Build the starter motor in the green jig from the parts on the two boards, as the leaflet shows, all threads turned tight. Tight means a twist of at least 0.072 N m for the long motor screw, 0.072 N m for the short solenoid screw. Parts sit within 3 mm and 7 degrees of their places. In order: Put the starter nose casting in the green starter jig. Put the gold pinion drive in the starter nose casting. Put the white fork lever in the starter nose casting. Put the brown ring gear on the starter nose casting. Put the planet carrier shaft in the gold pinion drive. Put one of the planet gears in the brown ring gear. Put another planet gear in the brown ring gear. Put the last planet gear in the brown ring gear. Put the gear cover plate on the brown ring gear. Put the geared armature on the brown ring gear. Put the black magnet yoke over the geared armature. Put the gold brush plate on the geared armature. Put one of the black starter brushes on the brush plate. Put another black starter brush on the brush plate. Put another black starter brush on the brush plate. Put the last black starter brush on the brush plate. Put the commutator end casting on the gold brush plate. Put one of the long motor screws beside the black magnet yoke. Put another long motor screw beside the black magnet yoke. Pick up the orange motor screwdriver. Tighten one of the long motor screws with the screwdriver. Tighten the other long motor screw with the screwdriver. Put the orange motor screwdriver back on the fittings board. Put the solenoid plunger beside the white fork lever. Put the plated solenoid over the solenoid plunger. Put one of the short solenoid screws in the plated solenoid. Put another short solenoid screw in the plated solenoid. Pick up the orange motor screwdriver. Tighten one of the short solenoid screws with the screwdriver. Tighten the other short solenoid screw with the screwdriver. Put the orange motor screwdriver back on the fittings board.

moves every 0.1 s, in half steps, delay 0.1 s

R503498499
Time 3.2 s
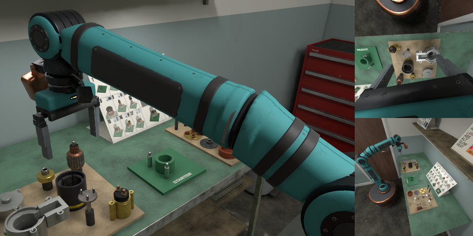C526 R448589399500600500441500419110

B500497500
B501489500
B502478500
B502467500
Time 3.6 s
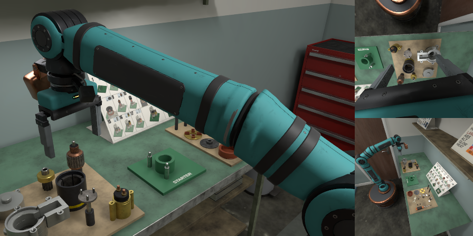C526 R450589401500600500441500419110

B502457500
B503448500
B504442499
B505437499
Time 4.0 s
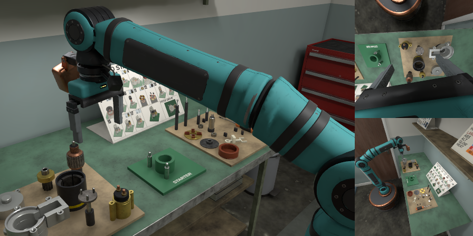C526 R461589418500600500441500419110

B505434500
B504433500
B504434499
B504437499
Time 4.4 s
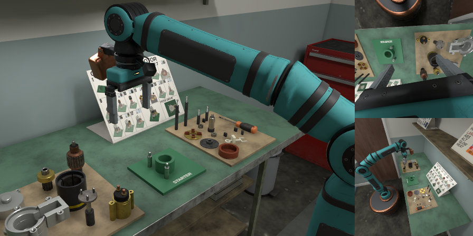C526 R476589443500600500441500419110

B504442500
B503449500
B503457499
B502467499
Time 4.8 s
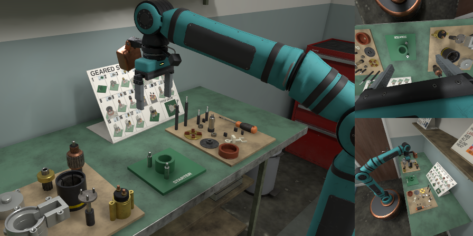C526 R489589464500600500441500419110

B501477500
B501488500
hold
hold
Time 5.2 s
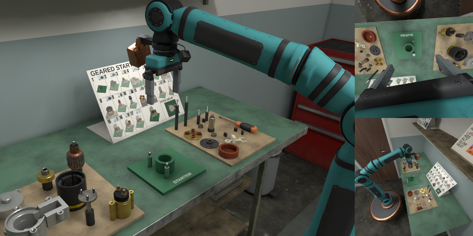C526 R494589471500600500441500420110

hold
hold
R501498498500500500495
R493502492500498500500
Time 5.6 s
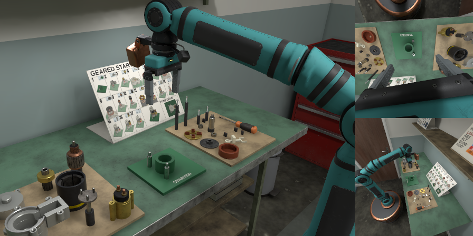C526 R494589470500600500441500420110

R484508480500494500500
R466518463500486500500
R450526445500480500500
R435534432500476500500
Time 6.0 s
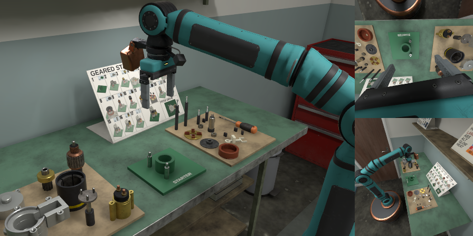C526 R489592466500600500445500416105

R426538423500474500500
R422540418499472502500
R420542417499470502500
R420542417499470502500
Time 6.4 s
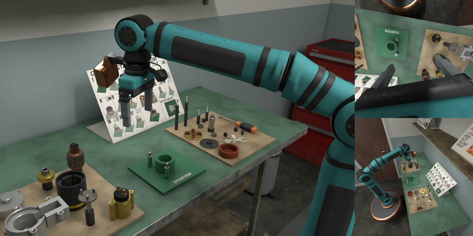C526 R475599452501600500461501408105

R420542417499472502500
R420542417499472502500
R422540418499472502500
R422540418497474501500
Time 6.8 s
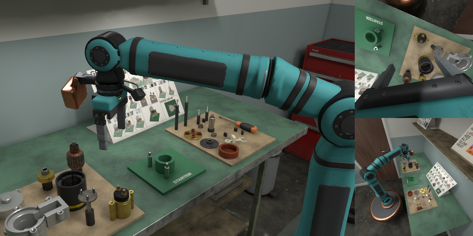C526 R460607436500600501479501402105

R422540418497476501500
R421542420499478502500
R421542420499478502500
R422542418499478502500
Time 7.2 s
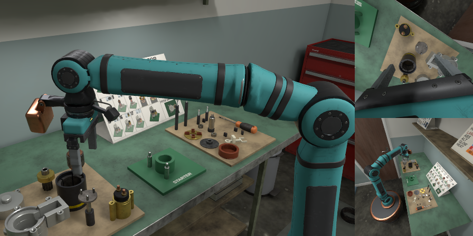C526 R445616421500600501494501400105

R422540418499480502500
R421540420500480500500
R423540421498480499500
R427538425497480501500
